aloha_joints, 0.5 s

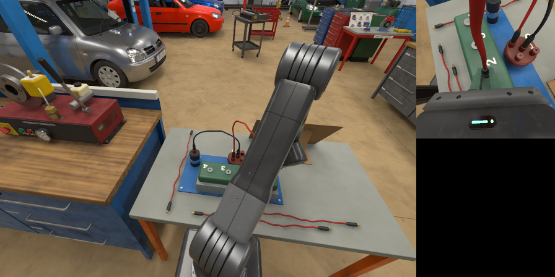R joints 28 48 95 48 58 -137, 452 -100 138, 17 63 -76, 97 -26 0, 15. Torso joints 541. Base. Camera -85 11 801, 74 11 -67, 14 -99 0
[0.491, 0.842, 1.660, 0.836, 1.019, -2.393, 0.13, 0.541, 0.000, 0.000, 0.000]

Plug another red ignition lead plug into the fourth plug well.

[0.492, 0.840, 1.660, 0.835, 1.022, -2.391, 0.22, 0.541, 0.000, 0.000, 0.001]
